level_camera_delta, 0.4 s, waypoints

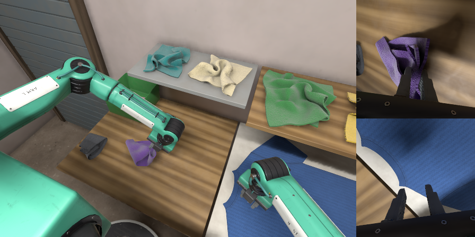R 236 678 219, 1 100 -1, 62 -1 -79, 36. L -117 738 469, -45 87 20, 79 49 -36, 16. Base. Camera 808, -1 75 66, 100 1 0

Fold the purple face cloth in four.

R500500500 L518519492503500505493 B500500500
